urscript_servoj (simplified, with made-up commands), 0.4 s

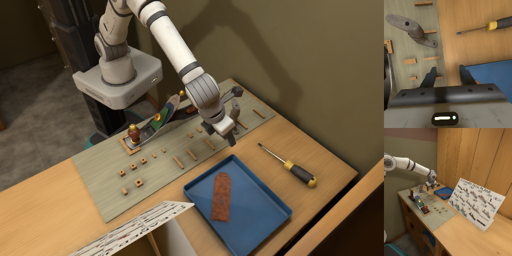R joints 18 36 82 25 58 80, 691 -119 895, 23 30 -93, 93 -36 11, 56. Torso joints 367. Camera 893 -594 1510, -38 54 -75, 81 58 1
servoj([0.3117, 0.6260, 1.4256, 0.4387, 1.0051, 1.3879])
rq_move(124)
set_torso([0.367])

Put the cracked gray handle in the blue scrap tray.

servoj([0.3032, 0.4888, 1.8208, 1.0124, 0.8521, 1.2667])
